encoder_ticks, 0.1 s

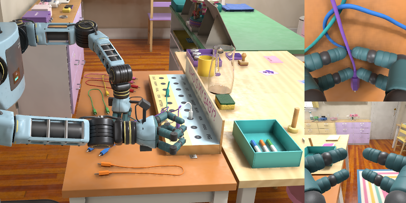R joints 111 83 -124 99 -40 -20 -138, 642 -458 226, 100 0 0, 0 -100 0, 19, tips 19 -18 109, 19 18 109, -19 18 109, -19 -17 109. L joints 91 10 -106 79 -86 75 -34, 481 -6 -9, 1 1 -100, -22 -98 -1, 5, tips 19 3 108, 19 -19 106, -19 -10 108, -19 10 108. Torso joints 562. Base. Camera 462 -1283 696, 9 90 -42, 100 -9 2
3308,2996,643,3175,1591,1820,479,19,19,-18,109,19,18,109,-19,18,109,-19,-17,109,3087,2163,843,2948,1069,2901,1659,5,19,3,108,19,-19,106,-19,-10,108,-19,10,108,562,0,0,2048

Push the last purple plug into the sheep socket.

3307,2994,643,3173,1591,1820,480,19,19,-18,109,19,17,109,-19,18,109,-19,-17,109,3080,2161,840,2941,1069,2898,1654,5,19,2,107,19,-16,107,-19,-6,107,-19,6,106,562,0,0,2048
